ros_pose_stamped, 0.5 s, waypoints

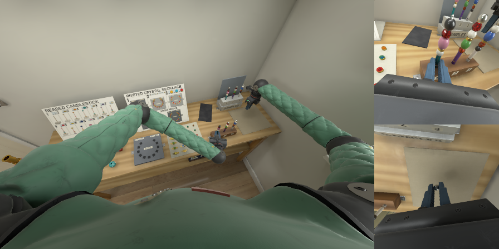R 780 -513 105, 1 -1 -100, 52 -85 1, 13. L 576 -239 70, 92 -20 -33, -21 -98 0, 10. Base. Camera 135 -10 847, 56 -2 -83, -4 -100 0
right_pose: {position: {x: 0.7799, y: -0.5130, z: 0.1045}, orientation: {x: 0.962, y: 0.272, z: 0.002, w: 0.005}}
right_gripper: {position: 0.0131}
left_pose: {position: {x: 0.5759, y: -0.2390, z: 0.0702}, orientation: {x: 0.810, y: -0.086, z: 0.577, w: 0.061}}
left_gripper: {position: 0.0095}
base: {forward: 0.0000, left: 0.0000, turn_left: 0.000}

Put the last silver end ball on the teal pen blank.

right_pose: {position: {x: 0.6752, y: -0.3643, z: 0.1686}, orientation: {x: 0.962, y: 0.272, z: 0.000, w: 0.001}}
right_gripper: {position: 0.0092}
left_pose: {position: {x: 0.5762, y: -0.2386, z: 0.0688}, orientation: {x: 0.812, y: -0.086, z: 0.574, w: 0.060}}
left_gripper: {position: 0.0000}
base: {forward: 0.0000, left: 0.0000, turn_left: -0.001}
